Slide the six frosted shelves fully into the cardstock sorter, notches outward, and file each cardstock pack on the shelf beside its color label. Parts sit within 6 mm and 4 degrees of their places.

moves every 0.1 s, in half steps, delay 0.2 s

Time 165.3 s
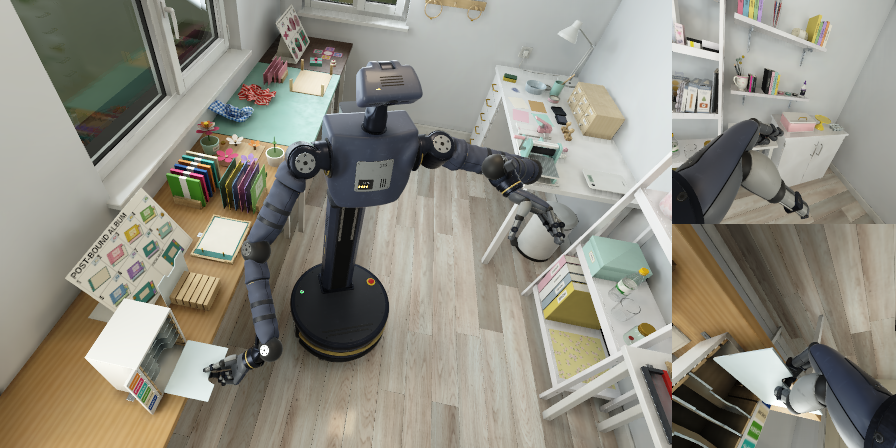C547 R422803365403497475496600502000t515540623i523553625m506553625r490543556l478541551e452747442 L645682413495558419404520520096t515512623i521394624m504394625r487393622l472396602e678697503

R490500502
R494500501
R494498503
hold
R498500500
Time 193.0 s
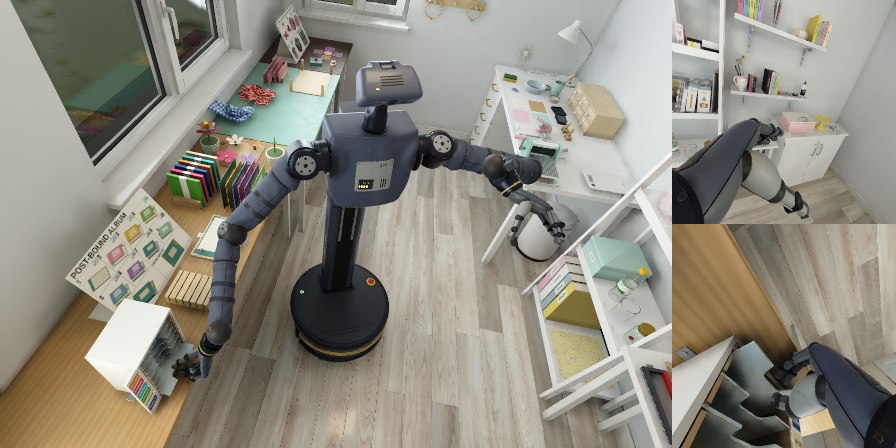C547 R398809368410534473537592492019t515530625i524564626m507563625r490540566l479539560e432738452 L645682413495558419404520520096t515512623i521394624m504394625r487393622l472396602e678697504

hold
hold
R488500500t500503499i500498499
R478498502t501508498i499496499m499497499r500500499l500500499
R473498505t500502500i500498500m499500500r500500501
R473500507t500505498i499497499m500498499r500500499
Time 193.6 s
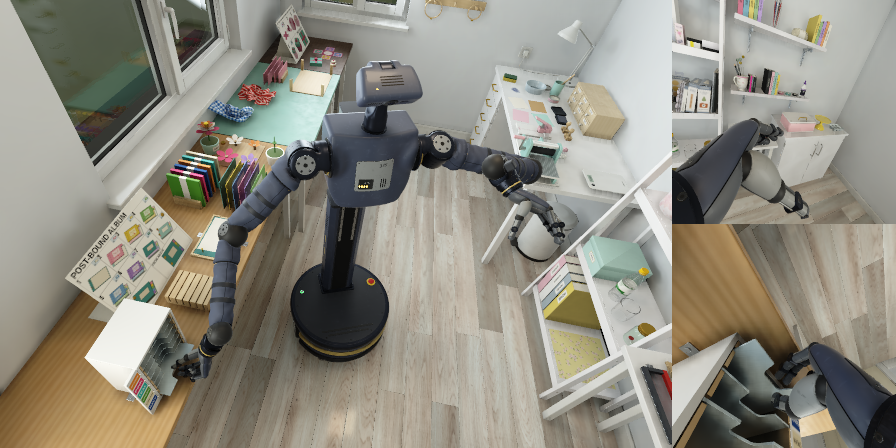C547 R397809368410533473536593494018t515530625i524563626m507563625r490540566l479539560e433738451 L645682413495558419404520520096t515512623i521394624m504394625r487393622l472396602e678697504

R471500506t500505498i500497499m500498499r500501498l501501498
R473500505t501507498i499496499m500496499r500500497l501501497
R476500505t501505499r500500497
R482500503t500504499r500500497l500500498
R490498502t500505499i500497499m500498499r500500497l500500498
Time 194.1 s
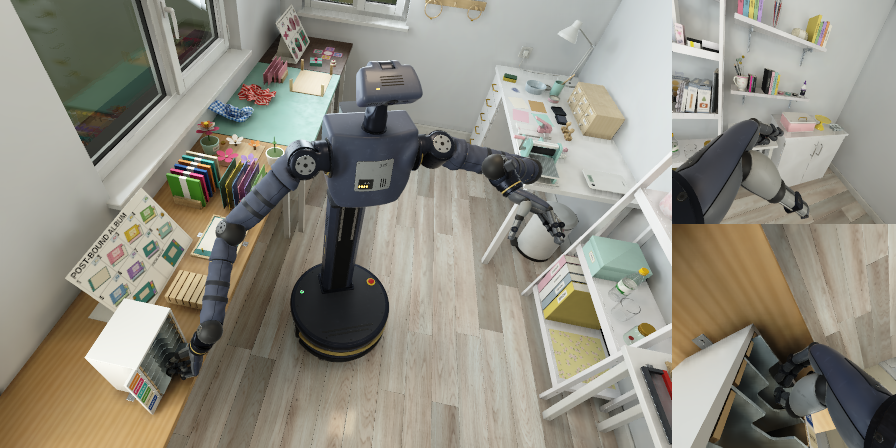C547 R390808369410533473536593493005t516539622i523558624m506560624r490540564l479540558e431737452 L645682413495558419404520520096t515512623i521394624m504394625r487393622l472396602e678697504

R496498501t500505499i500497499m500497499r500500497l500500498
Rt500505499i500497499r500500497l500501498
R500500500t500503499r500501497l500501498
R504500499t499489503i501503501m500504502r500500505l500499504
R518500497
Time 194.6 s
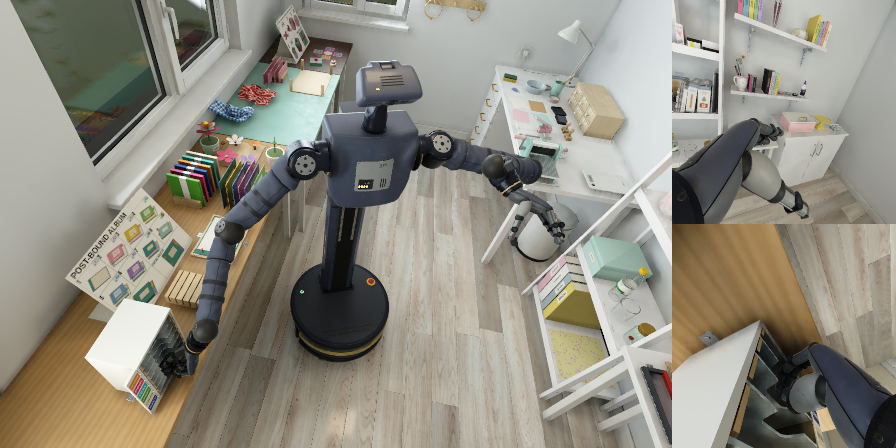C547 R387808370410533473536593493000t516545621i523556624m506555623r490540559l479540554e431736452 L645682413495558419404520520096t515512623i521394624m504394625r487393622l472396602e678697504

R537500493
R553498490m500501501r500500503
R563496490l500500502
R567490489
R571482488
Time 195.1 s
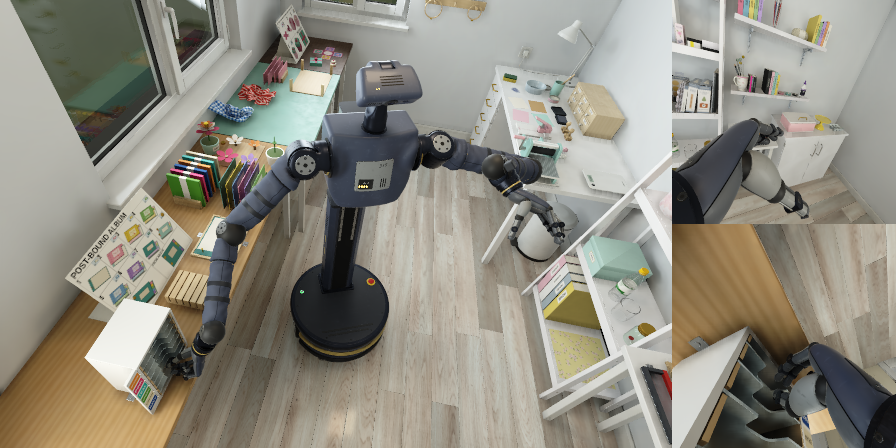C547 R394808369410533473536593494010t515535624i524559625m506559625r490540565l478539558e432737451 L645682413495558419404520520096t515512623i521394624m504394625r487393622l472396602e678697504

R573468486
R573458486
R569456487
R563458488
R549466491
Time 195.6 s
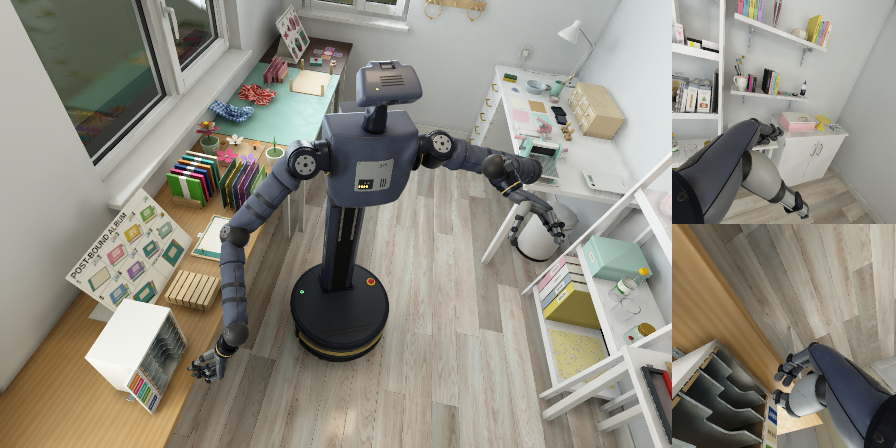C547 R413802365410533473536593493010t515534624i524559625m506559625r490540566l478539560e435739450 L645682413495558419404520520096t515512623i521394624m504394625r487393622l472396602e678697504

R535476493
R518488497
hold
hold
L500498500
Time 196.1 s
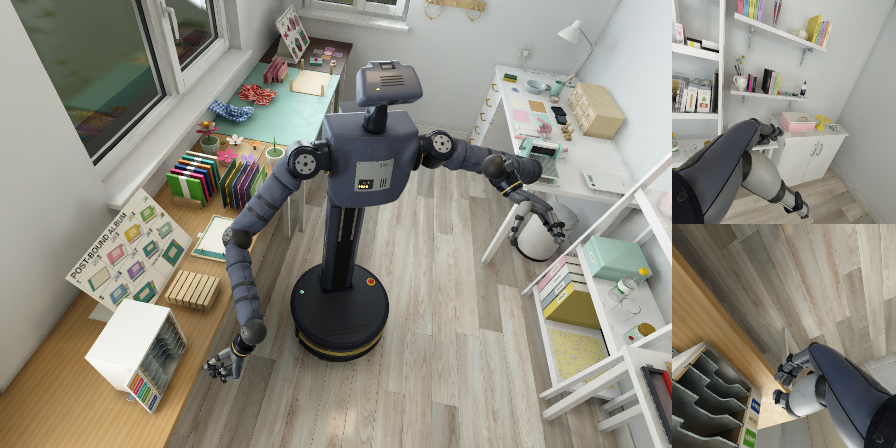C547 R425794363410533473536593493010t515534624i524559625m506559625r490540566l478539560e437740447 L645682413495558419404520520096t515512623i521394624m504394625r487393622l472396602e678697504

R500490500e504494499 L500490500e500490500
R500472500e504478499 L500474500e500474500
R500458500e502462500 L500460502e500460500
R500456502e500456498 L500454502e500456498
R500460502e502458498 L498458500e500458500
R500472500e502468498 L500472500e500468502
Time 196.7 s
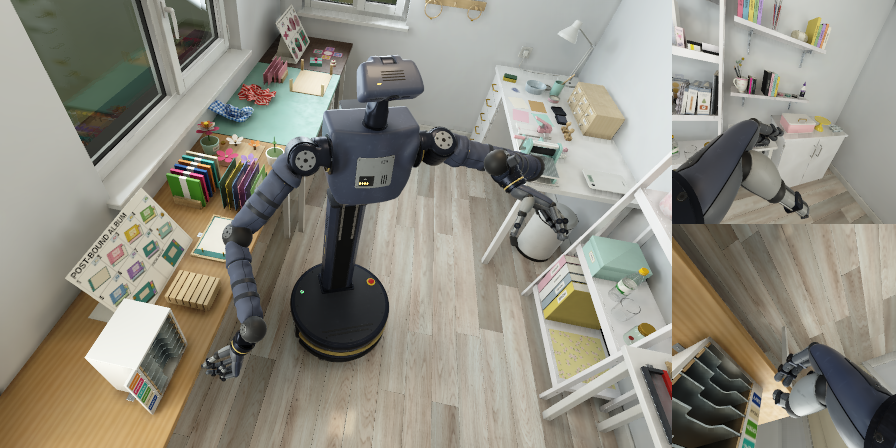C547 R425789363410533473536593494010t515534624i524559625m506559625r490540566l478539560e438735447 L645677413495558419404520520096t515512623i521394624m504394625r487393622l472396602e678692503

L500490500e498486500
Le500500500
hold
hold
hold
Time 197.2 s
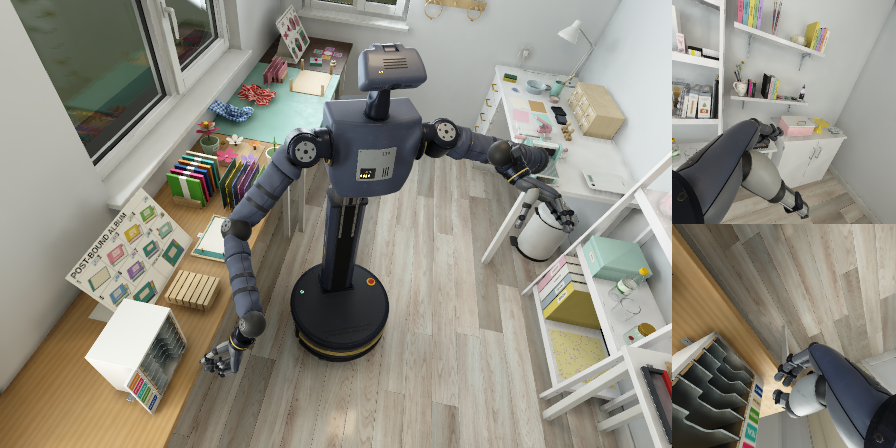C547 R425783363410533473536593494010t515534624i524559625m506559625r490540566l478539560e438729447 L645671414495558419404520520096t515512623i521394624m504394625r487393622l472396602e678685504

B501500502
B505500511
B511500527
R504500497 B518501544
L507502497 B524501558
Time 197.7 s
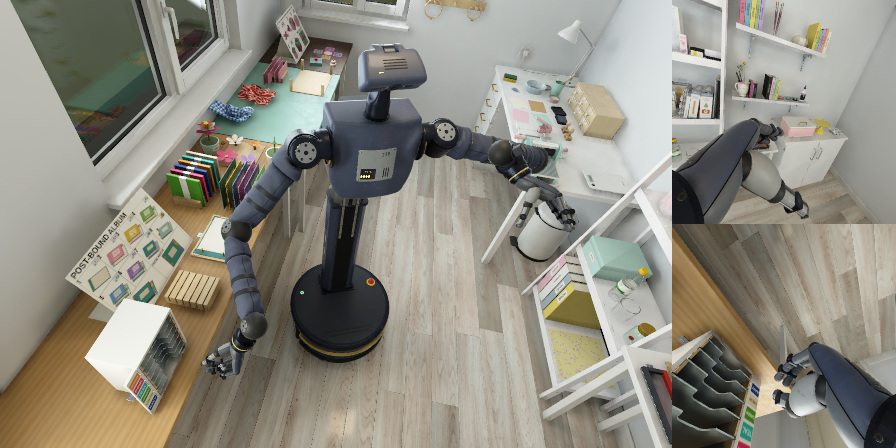C547 R428783360410533471536593494010t515534624i524559625m506559625r490540566l478539560e438729446 L647670415496558418404520519096t515512623i521394624m504394625r487393622l472396602e679686504

R507500495 B528502567
B529502571
B529502571
L499500504 B528502566
B524502558
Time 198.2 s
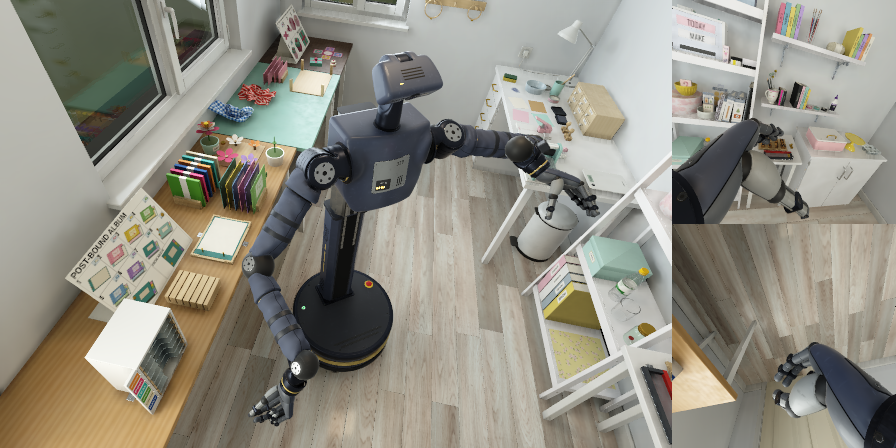C547 R470783326419533452536593502010t515534624i524559625m506559625r490540566l478539560e459729414 L672671428514558420402520497096t515512623i521394624m504394625r487393622l472396602e682685522

B519501545
R496498503 L498498500 B512501529
R494498503500500500500 B506501511
R493498503 L492496500 B509500492
B520500474
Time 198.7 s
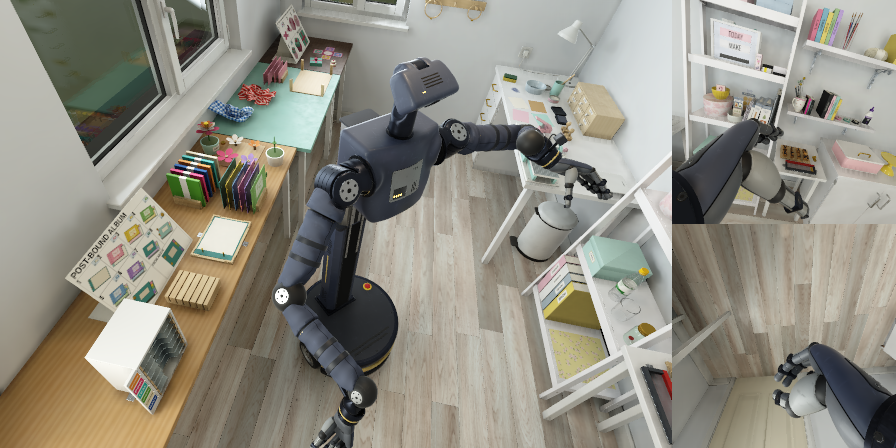C547 R507783307428533439535593509010t515534624i524559625m506559625r490540566l478539560e483729390 L688671442528558423404520480096t515512623i521394624m504394625r487393622l472396602e682685538

R495504497 B535499459
L509508482 B547498446
R502508489502502502500 L508508480 B555497436
B559497432
B559497432
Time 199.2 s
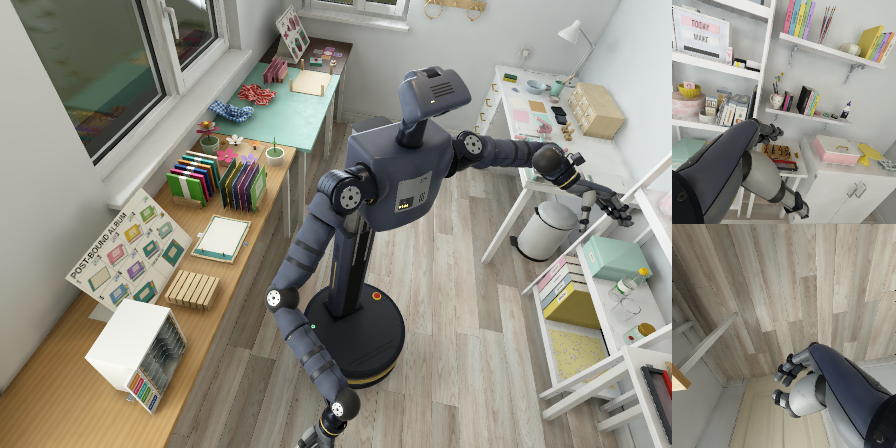C547 R487782300419533452536593503010t515534624i524559625m506559625r490540566l478539560e478729385 L688671403515558420402520496096t515512623i521394624m504394625r487393622l472396602e698686499

B556497435
B548498443
B537498457
B524499473
R501494506 L501494514 B509500490
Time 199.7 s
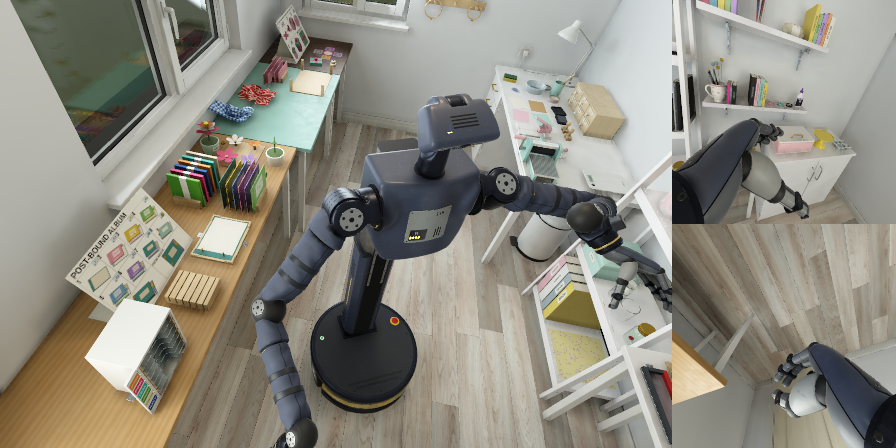C547 R459783294410533471536593495010t515534624i524559625m506559625r490540566l478539560e470729379 L678671350497558419404520518096t515512623i521394624m504394625r487393622l472396602e709686442

R503494506 L501494518 B496500498
B486500497
B477500493
B469500489
B461500486
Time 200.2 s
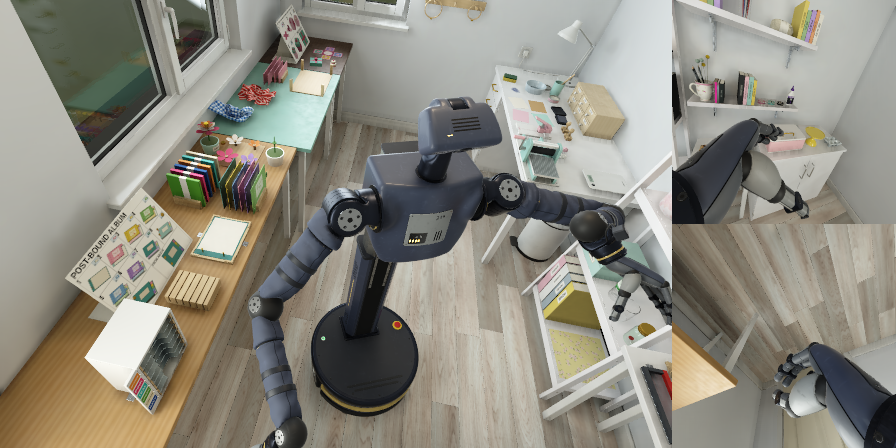C547 R455783300409533474536593494010t515534624i524559625m506559625r490540566l478539560e468729384 L676671351495558419404520520096t515512623i521394624m504394625r487393622l472396602e708686441

B454501483
R499496506 B447501480
B441501479
L499498504 B437501479
R498498502 B433501476
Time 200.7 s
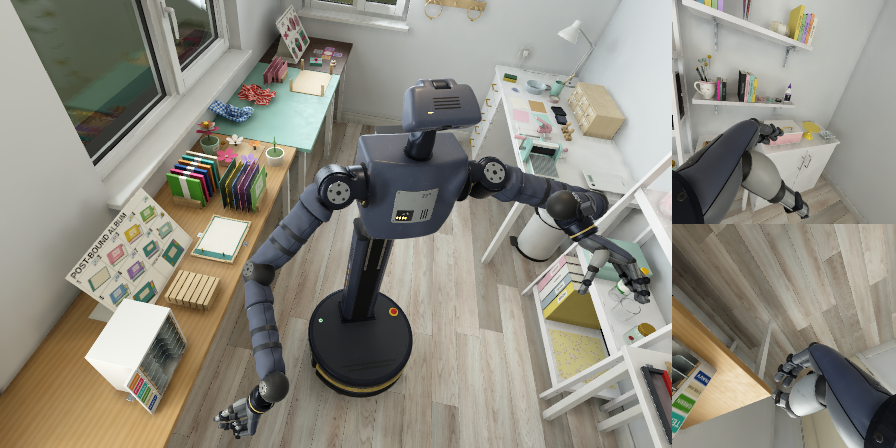C547 R440783333408533480535593492010t515534624i524559625m506559625r490540566l478539560e459729416 L663671370490558419406520526096t515512623i521394624m504394625r487393622l472396602e702686457

B431502475
B429502475
B429502476
B430501477
B433501477
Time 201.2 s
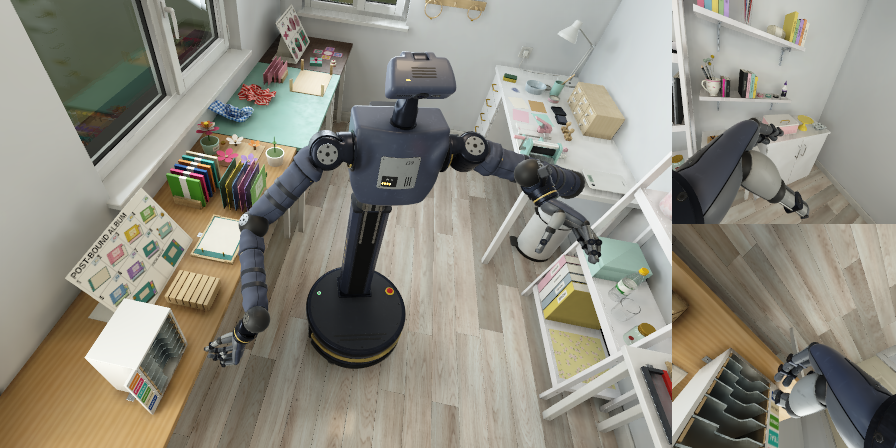C547 R423783382406533488534593488010t515534624i524559625m506559625r490540566l478539560e449729463 L648670398482558420409520535096t515512623i521394624m504394625r487393622l472396602e695686481

B436501477
L501502496 B440501478
B446501480
B452501483
R503500495 B459501486
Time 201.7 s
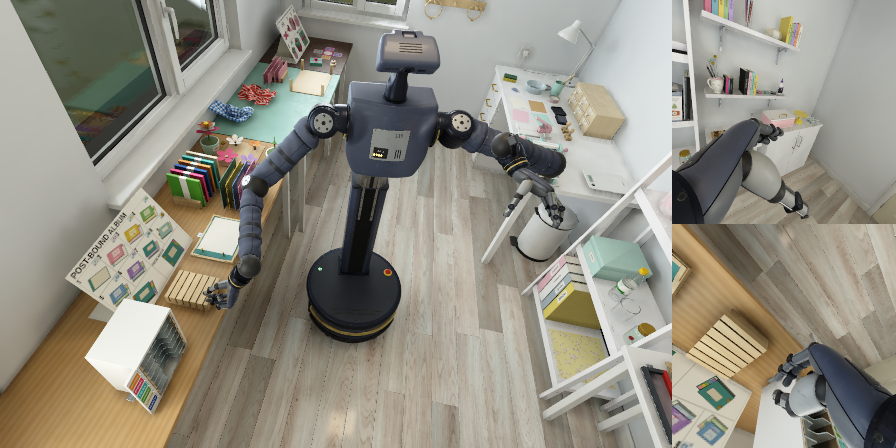C547 R412783424406533495533593486010t515534624i524559625m506559625r490540566l478539560e445729498 L639670423476558422411520542096t515512623i521394624m504394625r487393622l472396602e692686500

R503502495 B467501489
B476500492
L501502494 B484500496
hold
hold
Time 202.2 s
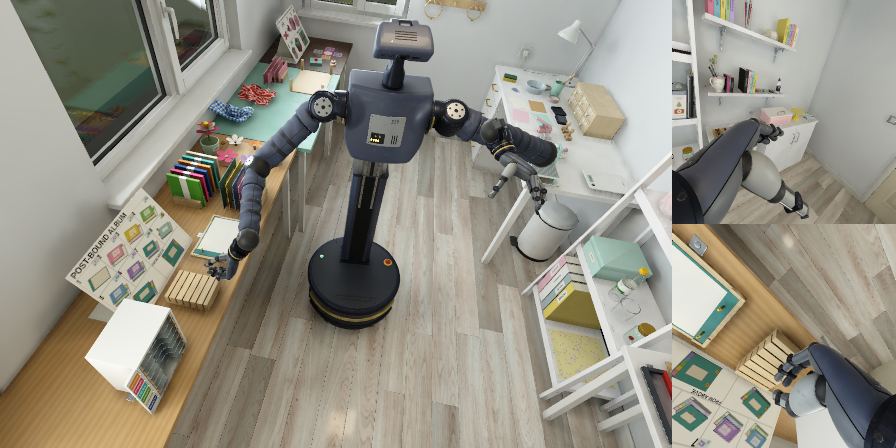C547 R408782449406533499533593484010t515534624i524559625m506559625r490540566l478539560e443729525 L634670438473558423413520546096t515512623i521394624m504394625r487393622l472396602e690686514

hold
hold
hold
hold
R492486514498506498500t500495500i500505500m500505500
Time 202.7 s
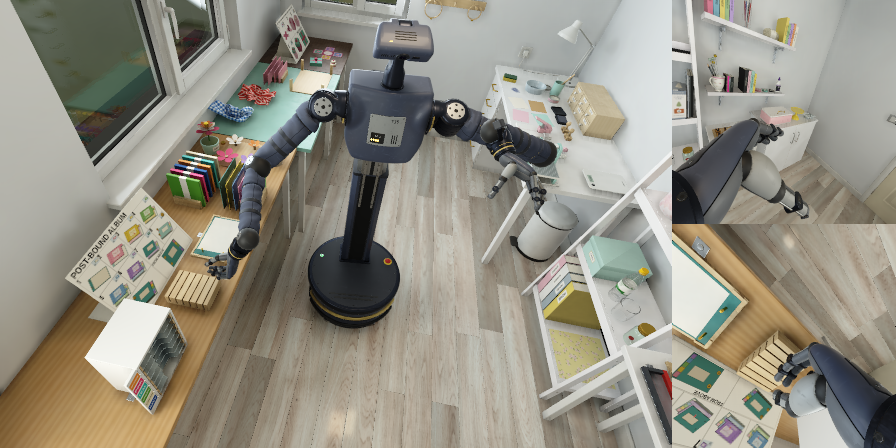C547 R408783449406533500533593484010t515534624i524559625m506559625r490540566l478539560e443729527 L634671437473558423413520546096t515512623i521394624m504394625r487393622l472396602e690686515

R485472527495512497500
R472458546491520494500
R463446562488528490500
R455440574486532489500
R452440579486534489500
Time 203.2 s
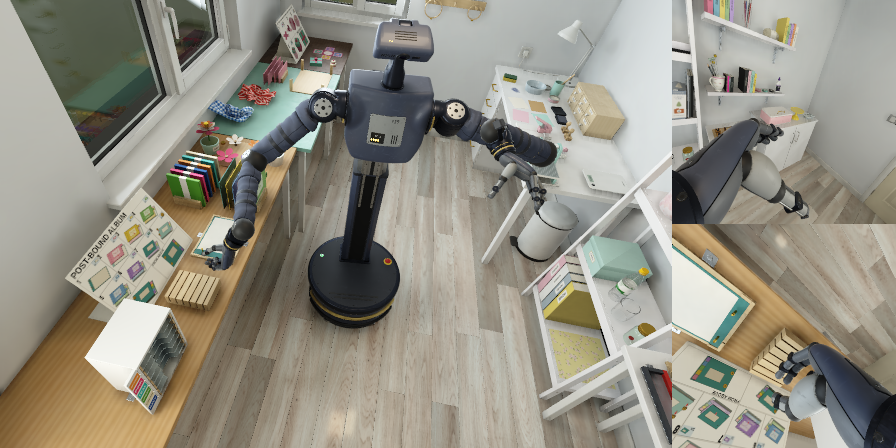C547 R403774459408538511534590474019t515530624i524564625m506564625r490540566l478539560e437725535 L634671437473558423413520546096t515512623i521394624m504394625r487393622l472396602e690686515

R451442583486534489500
R451444583484534489500e465450574
R449448585481532487500e474454578
R450452587481532487500e489470580
R450456589481532487500e505494577
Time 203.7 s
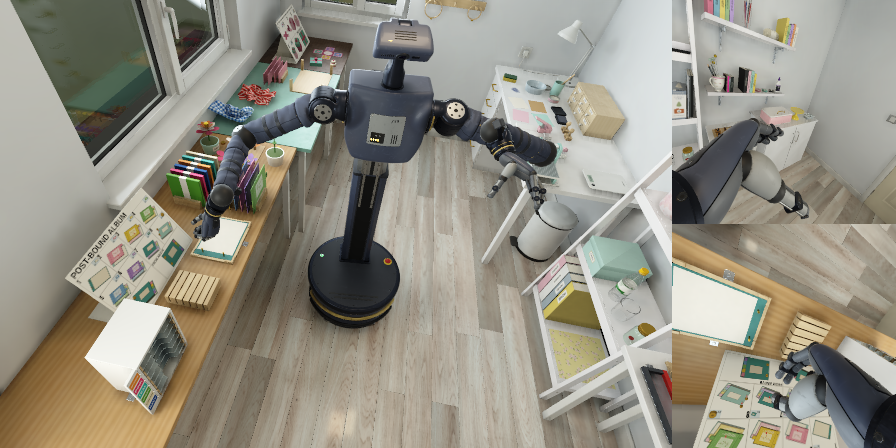C547 R391761479418549529533582453020t515530624i524564625m506564625r490540566l478539560e428714550 L634671438473558423413520546096t515512623i521394624m504394625r487393622l472396602e690686515

R449462593480532490500
R447470596480530490500
R448476598478530492500
R448482602478530492500
R449488604478530494500
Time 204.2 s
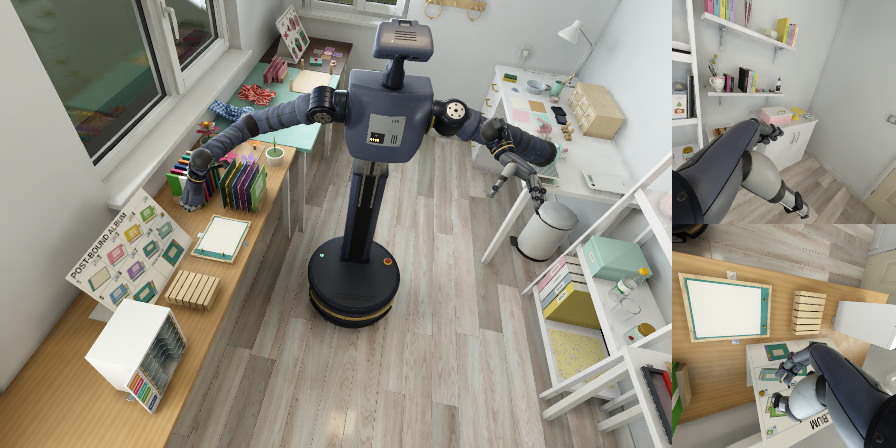C547 R377751507435566538523565427020t515530624i524564625m506564625r490540566l478539560e433716574 L634670438473558423413520546096t515512623i521394624m504394625r487393622l472396602e690686515

R451492603478530494500
R453498603477530494500
R455502602477530496500
R455506602477530496500
R455508602477530496500
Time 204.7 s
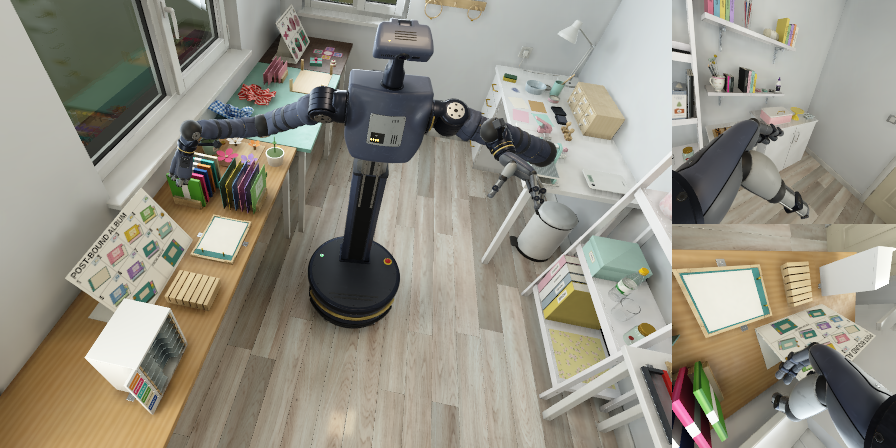C547 R365750535451578538504545411020t515530624i524564625m506564625r490540566l478539560e442723584 L634670438473558423413520546096t515512623i521394624m504394625r487393622l472396602e690686515

R456510600477530498500
R464512586481526498500
R471512571485520499500
R481510549490514500500
R488508531494510499500
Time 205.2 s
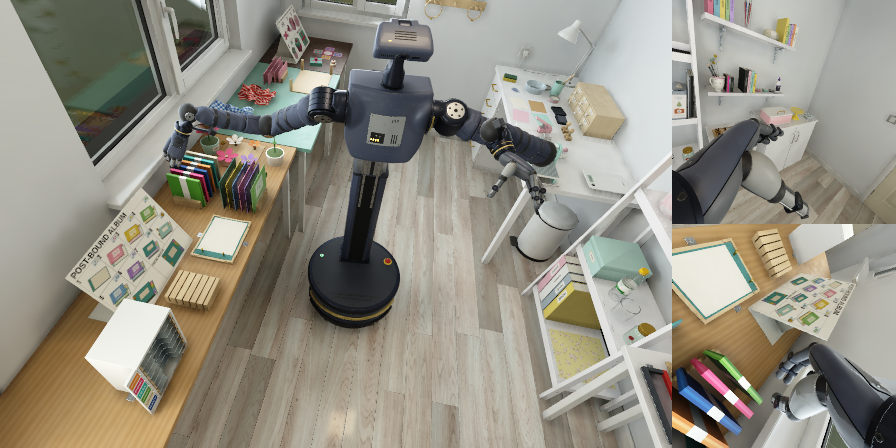C547 R355753558462587533484529406020t515530624i524564625m506564625r490540566l478539560e446725588 L634670438473558423413520546096t515512623i521394624m504394625r487393622l472396602e690686515

R493506518498506500500
R496504509
R499502504
R500500502500500500500
R500500500
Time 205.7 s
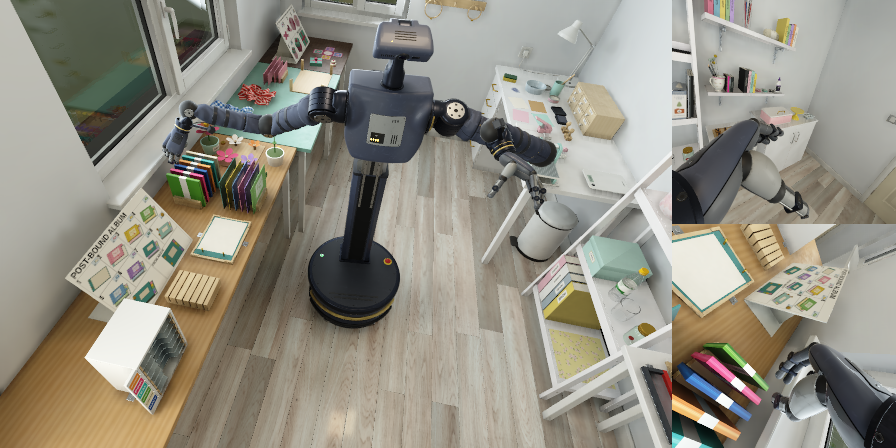C547 R353755564464588531478524406020t515530624i524564625m506564625r490540566l478539560e446725588 L634670438473558423413520546096t515512623i521394624m504394625r487393622l472396602e690686515

hold
R500502498
R503520493
R506542489
R508554488
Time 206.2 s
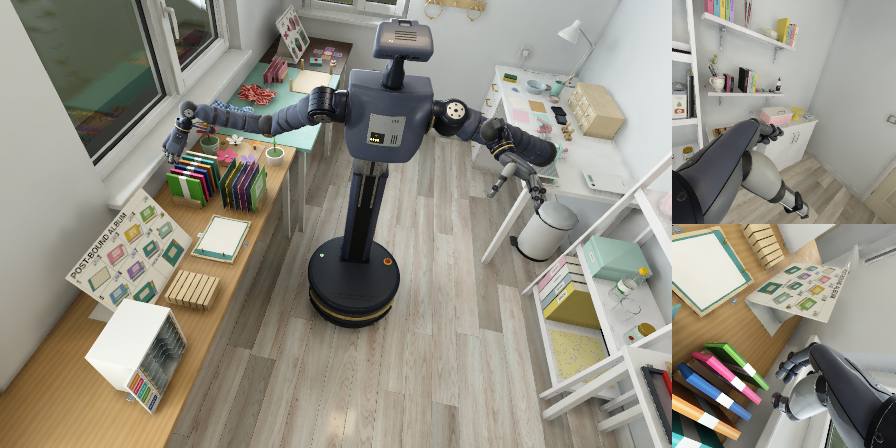C547 R353756564464588531478524406020t515530624i524564625m506564625r490540566l478539560e447725588 L634670438473558423413520546096t515512623i521394624m504394625r487393622l472396602e690686515

R506556491
R503546495
R502534500
R500522500
R500512500
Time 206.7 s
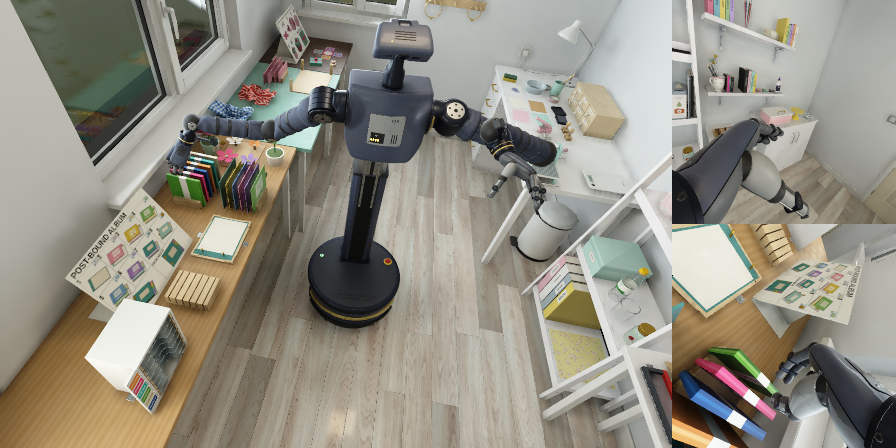C547 R354768562464588531478525406020t515530624i524564625m506564625r490540566l478539560e449729586 L634670438473558423413520546096t515512623i521394624m504394625r487393622l472396602e690686515

R500506500
hold
hold
R500498500
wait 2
R502514500498500500500
R502528500
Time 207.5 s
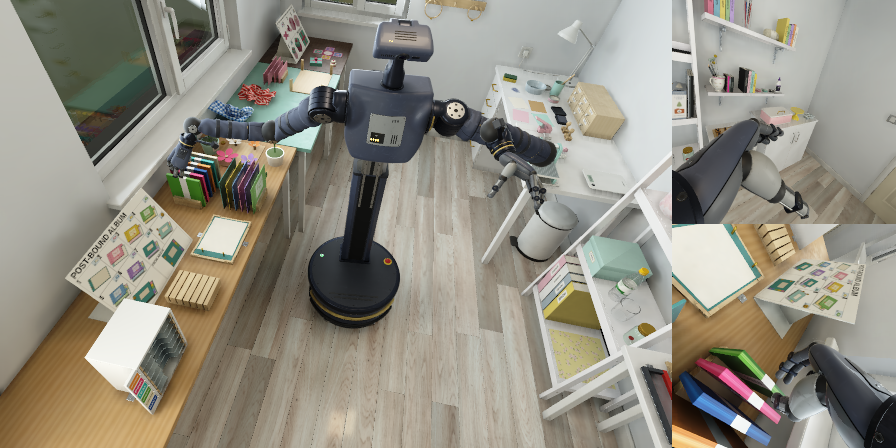C547 R354771562464588531478524406020t515530624i524564625m506564625r490540566l478539560e450730586 L634670438473558423413520546096t515512623i521394624m504394625r487393622l472396602e690686515

R502538500
R500538500
R500536500
R500528500
R500516500
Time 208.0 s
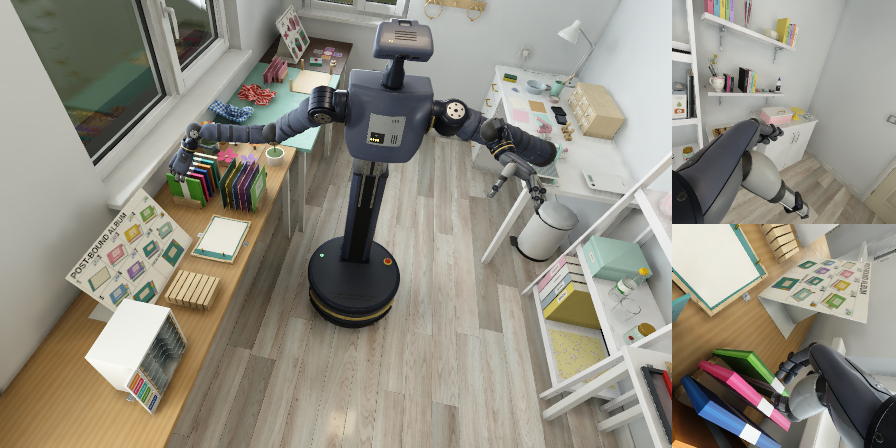C547 R354778562464588531478524405020t515530624i524564625m506564625r490540566l478539560e451732584 L634670438473558423413520546096t515512623i521394624m504394625r487393622l472396602e690686515

hold
hold
hold
Rt500504500i500496500m500495500
hold
Rm500495500
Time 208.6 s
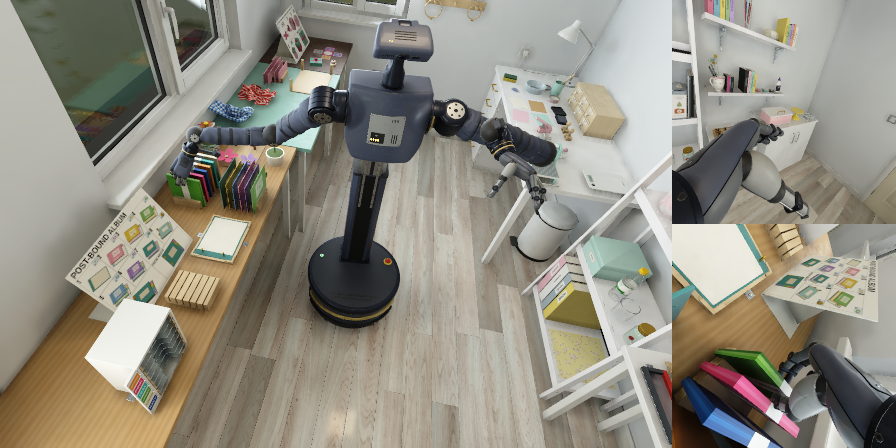C547 R354782562464588530478524405020t515530624i524564625m506564625r490540566l478539560e451733584 L634670438473558423413520546096t515512623i521394624m504394625r487393622l472396602e690686515

Rt500501500i500501500m500495500
Rt500498500m500495500
Rt500503499i499498500m500499499
Rt501511497i499494499m500497498r500501498l501500498
Rt502519494i498491497m500495496r500500497
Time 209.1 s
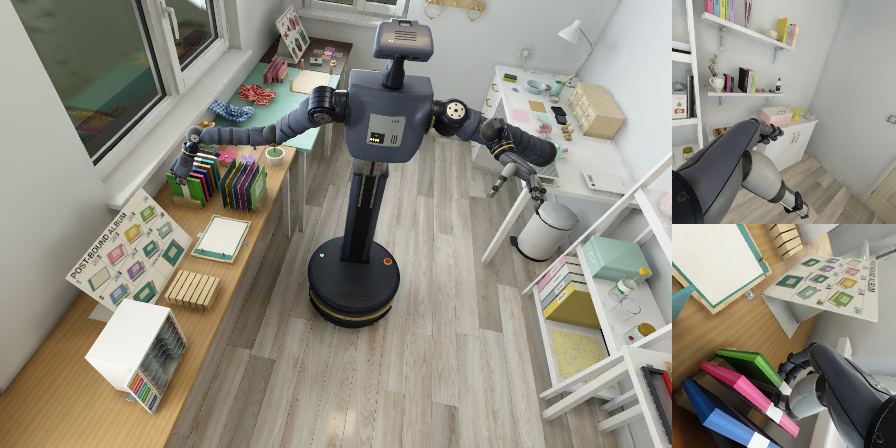C547 R354782562464588530478524405014t515530624i524562625m506557626r490540566l478539560e451733584 L634670438473558423413520546096t515512623i521394624m504394625r487393622l472396602e690686515

R500492500t502518494i499492497m500492496l501501497
R500476500i499492497r500500497l501500497
R500456500i499491497m499491496r500500497
R502444500l500500498
R502444500r500500497l500500498
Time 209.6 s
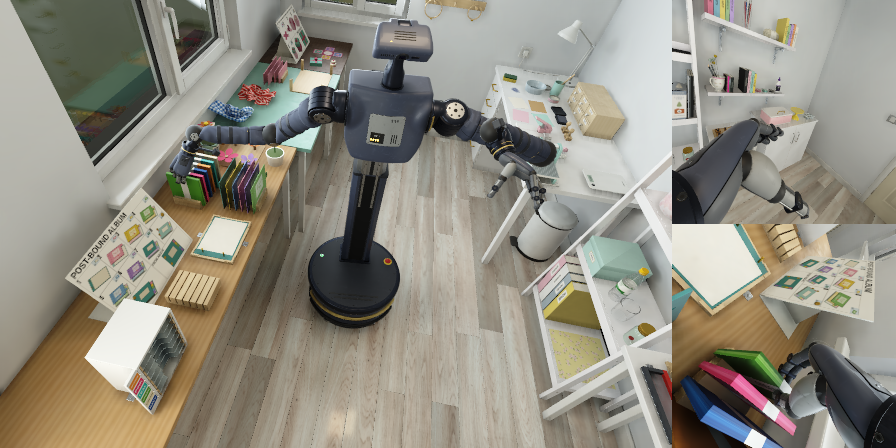C547 R354779562464588530478523405010t516534624i524560625m507558625r491540562l479539556e451732584 L634670438473558423413520546096t515512623i521394624m504394625r487393622l472396602e690686515

R500456500
R500472500r499500497l500501498
R500486500
hold
Rt501516495r500501499l500501498
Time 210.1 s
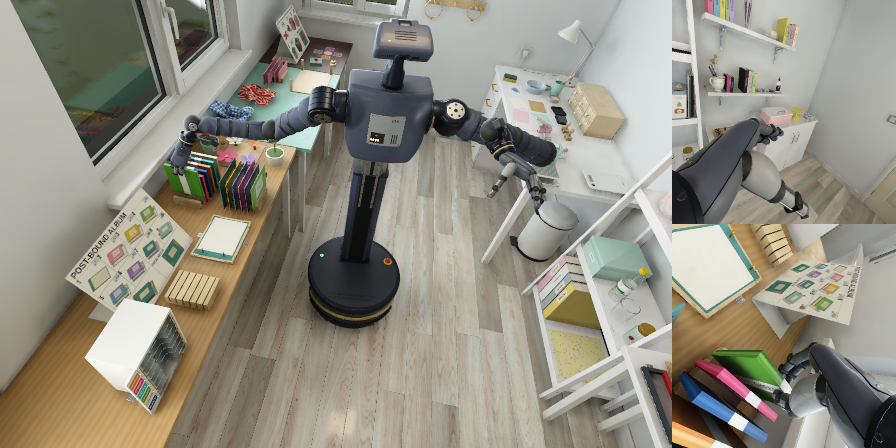C547 R354768562464588530478524405010t516534623i524560625m506558625r490540558l479540553e450730587 L634670438473558423413520546096t515512623i521394624m504394625r487393622l472396602e690686515

hold
R505488495502498502500
R510470488503494504500r500502499l500501499
R520454476508490509500
R531446461513484514500e514506510
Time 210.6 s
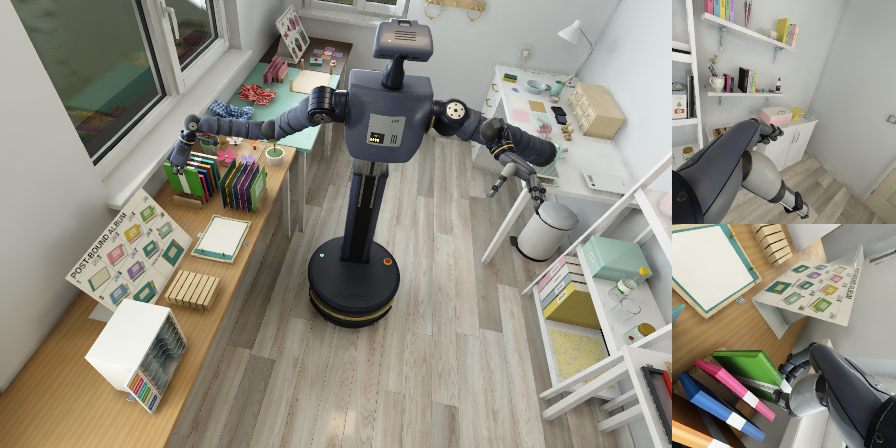C547 R355766561463588531479524405010t516535624i524560625m506558625r490541557l478541551e450729587 L634670438473558423413520546096t515512623i521394624m504394625r487393622l472396602e690686515

R540448452518478517500
R543456449519474517500
R543468449521474516500
R543478451521474516500
R543484449521474516500
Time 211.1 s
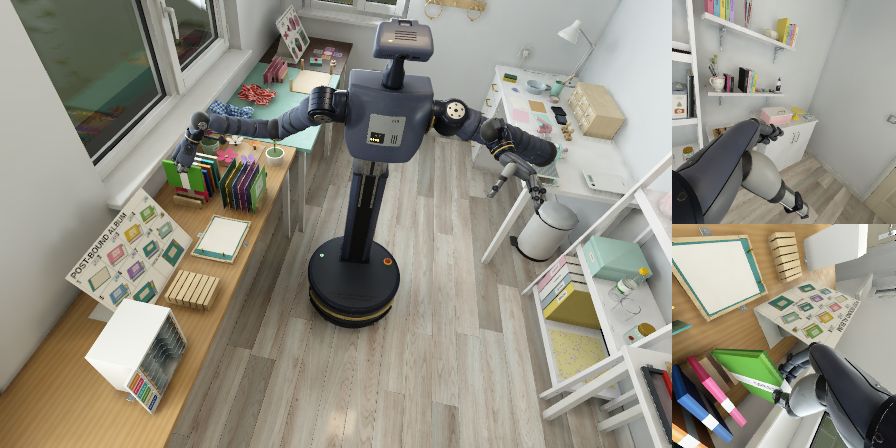C547 R363753550445577534492536407010t516534624i524560625m506558625r490542556l478542551e454730590 L634670438473558423413520546096t515512623i521394624m504394625r487393622l472396602e690686515

R545490450521474516500
R545496450521476516500
R545502450523476516500
R545508450523476516500
R547512450523476516500
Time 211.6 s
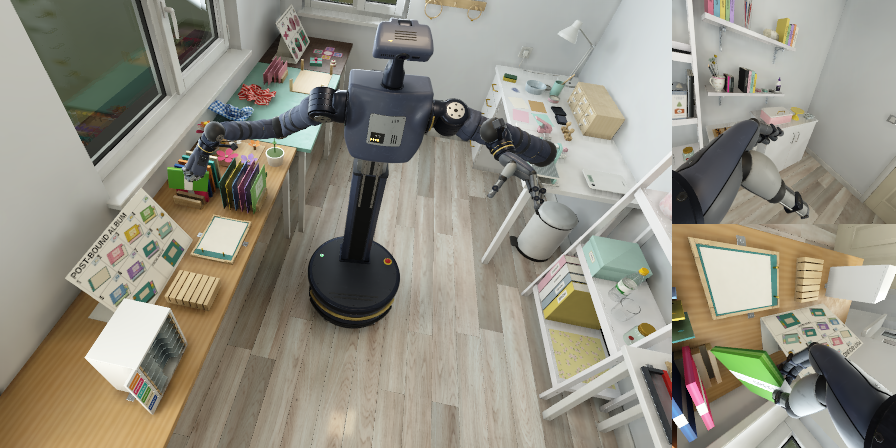C547 R374750536427560533506554416010t516534624i524560625m506558625r490542556l478542551e456730594 L634670438473558423413520546096t515512623i521394624m504394625r487393622l472396602e690686515

R550516452523476516500
R552518451523476516500
R553522449523476516500t500516494e494502489
R553526447523476516500
R555530445525476515500
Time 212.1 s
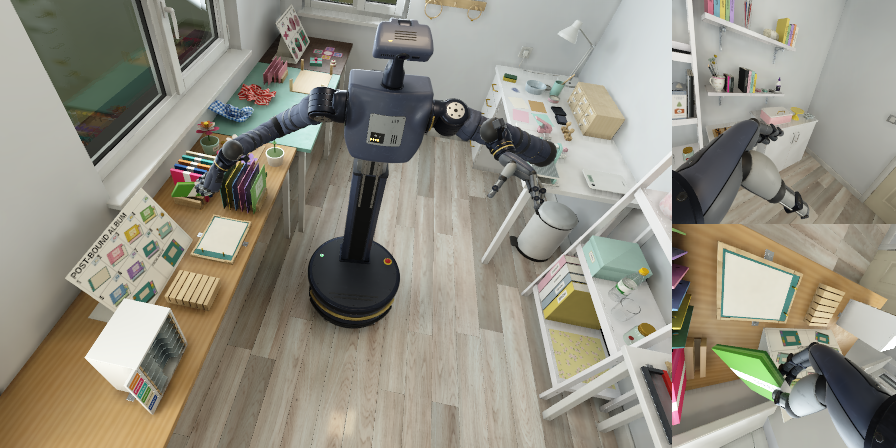C547 R387754523412541526514573433010t516534624i524560625m506558625r490542556l478542551e455729595 L634670438473558423413520546096t515512623i521394624m504394625r487393622l472396602e690686515

R557534446526478517500
R560536444524478518500
R562540441526478517500
R566542438526478517500
R567544436524478518500e498532437
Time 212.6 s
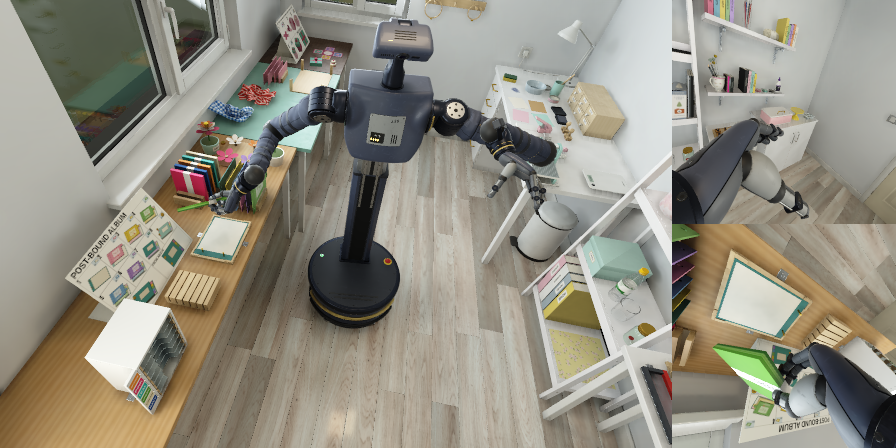C547 R403763505403519512512589457010t516534624i524560625m506558625r490542556l478542551e450731585 L634670438473558423413520546096t515512623i521394624m504394625r487393622l472396602e690686515

R571546435524480518500e511540431
R573546435524480518500e521542427
R573544433521482516500
R573544433521482516500
R573542433519484517500t499516494m500493497
